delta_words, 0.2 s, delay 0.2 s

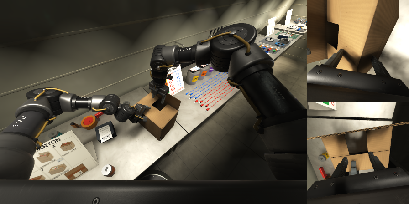R 30 492 440, -1 100 0, 79 1 -62, 63. L -55 586 389, 44 76 48, -51 65 -56, 85. Base. Head 0 50. Camera 787, 0 77 64, 100 0 0

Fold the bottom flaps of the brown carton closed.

R right 21 up 51 away 22 tipnear 1 ccw 41 tipleft 6 close 15 L down 4 tipnear 1 close 1 B500500500 E499500
